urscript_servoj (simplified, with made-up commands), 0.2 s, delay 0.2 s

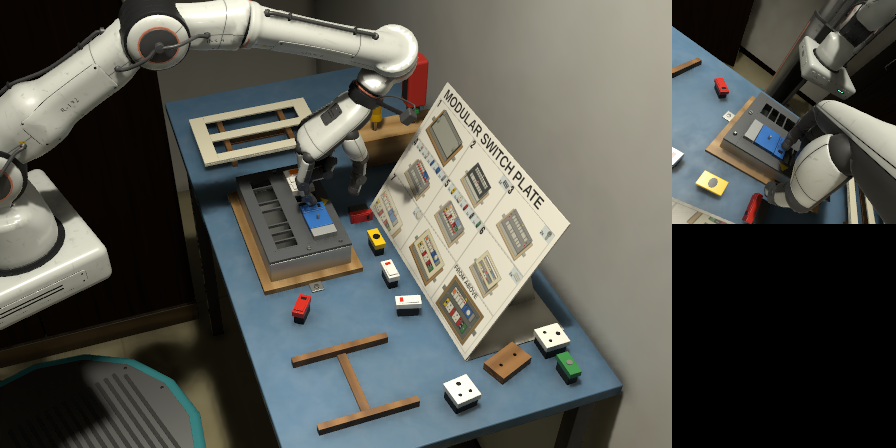R joints 21 51 61 -47 128 133, 589 -228 98, 5 -2 -100, -94 33 -5, 39, tips 21 25 177, 21 108 178, 9 61 105, -14 57 93, -31 56 83. Torso joints 496. Base. Camera -160 -1231 1155, 45 59 -67, 79 -61 -1
servoj([0.3610, 0.8862, 1.0611, -0.8221, 2.2410, 2.3208])
rq_move(182)
set_thumb([0.021, 0.025, 0.177])
set_index([0.021, 0.108, 0.178])
set_middle([0.009, 0.061, 0.105])
set_ring([-0.014, 0.057, 0.093])
set_little([-0.031, 0.056, 0.083])
set_torso([0.496])
set_base([0.000, 0.000, 0.0000])

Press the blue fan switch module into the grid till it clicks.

servoj([0.3629, 0.8549, 1.0773, -0.8112, 2.2300, 2.3226])
set_thumb([0.021, 0.024, 0.177])
set_index([0.021, 0.107, 0.178])
set_middle([0.009, 0.062, 0.106])
set_little([-0.030, 0.056, 0.084])
set_base([0.000, 0.000, 0.0002])
